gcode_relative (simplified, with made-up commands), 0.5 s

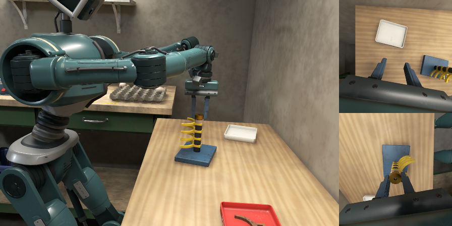R 476 78 157, 0 0 -100, -99 -12 0, 30. L 487 340 194, 43 -6 -90, -12 -99 0, 48. Base. Camera 539 -948 441, -16 95 -27, 98 17 4

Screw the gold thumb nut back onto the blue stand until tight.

T1 G91 G1 X0.0 Y0.1 Z0.0 A-0.3 B0.1 C5.8 S45.2
